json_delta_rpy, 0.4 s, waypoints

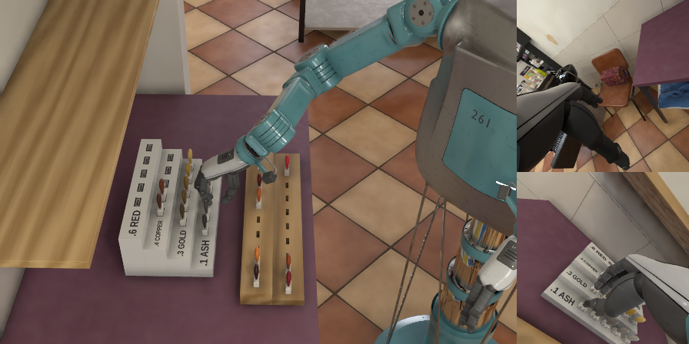R 479 -421 173, 5 -7 -100, 68 -73 9, 18, tips 15 30 124, 24 63 126, 7 63 125. L 373 169 270, 0 0 -100, -100 0 0, 96, tips 15 12 123, 21 -106 124, 4 -106 125. Base. Camera 1169 433 1247, -51 -54 -67, -72 69 0

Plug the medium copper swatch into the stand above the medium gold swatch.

{"right": {"position": {"x": -46.7, "y": 141.9, "z": -58.3}, "rotation": {"roll": 0.9, "pitch": 0.2, "yaw": 2.2}, "thumb": {"thumb_x": 0.1, "thumb_y": -0.5, "thumb_z": 0.1}, "index": {"index_x": 0.0, "index_y": 0.1, "index_z": 0.0}, "middle": {"middle_x": 0.0, "middle_y": 0.1, "middle_z": 0.0}}, "left": {"position": {"x": 0.1, "y": 0.1, "z": -0.1}}, "base": {"forward": -0.1, "left": 0.0, "turn_left": 0.0}}
